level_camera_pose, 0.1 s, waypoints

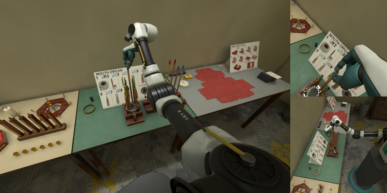R -106 358 633, -19 97 -18, -69 0 72, 1, tips 15 34 124, 16 55 126, 7 45 63, -10 42 56, -22 42 51. Base. Head -32 44. Camera 762, 0 70 72, 100 0 0
R474590408481597482431500572001t500500500i500500500m500500500r500500500l500500500 B500500500 E500500

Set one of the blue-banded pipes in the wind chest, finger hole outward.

R475590408480596482431499573000t501509498i502492497l501499500 B499501500 E500497
